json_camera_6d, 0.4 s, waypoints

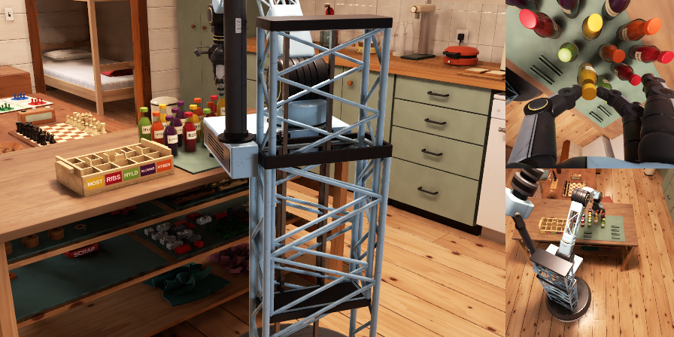R -117 -309 2220, 0 92 40, 7 -40 91, 22, tips 0 -25 175, 30 98 176, 0 21 177, -30 95 176. Base. Camera 1464, 0 -95 -33
{"arm": {"position": [-0.117, -0.309, 2.220], "rotation": [-0.998, -0.027, 0.060, 0.066, -0.399, 0.914], "gripper": 0.022, "thumb": [0.000, -0.025, 0.175], "index": [0.030, 0.098, 0.176], "middle": [0.000, 0.021, 0.177], "ring": [-0.030, 0.095, 0.176]}, "base": [0.000, 0.000, 0.000]}

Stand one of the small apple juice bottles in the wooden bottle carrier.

{"arm": {"position": [-0.137, -0.385, 2.162], "rotation": [-0.998, -0.025, 0.061, 0.066, -0.396, 0.916], "gripper": 0.008, "thumb": [0.000, -0.009, 0.169], "index": [0.030, 0.094, 0.176], "middle": [0.000, -0.002, 0.167], "ring": [-0.030, 0.095, 0.176]}, "base": [0.000, 0.000, -0.001]}
